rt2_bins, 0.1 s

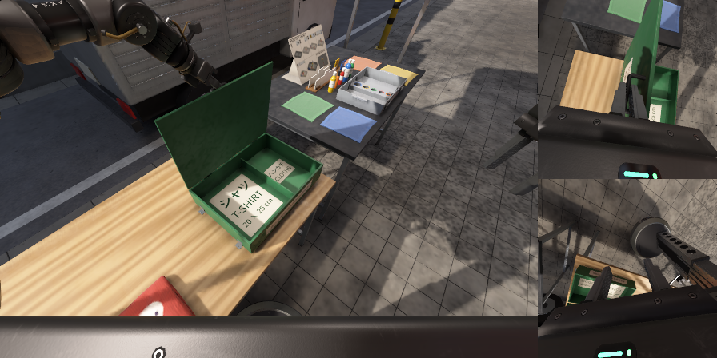R 358 -444 1254, -8 15 -99, -100 0 8, 56. L 747 160 1224, 47 -41 -78, -66 -75 0, 8. Base. Head 0 52. Camera 124 -1 1543, 62 0 -79, 0 -100 0

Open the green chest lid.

0 128 128 128 128 128 128 125 131 131 128 128 128 128 254 128 128 128 128 128
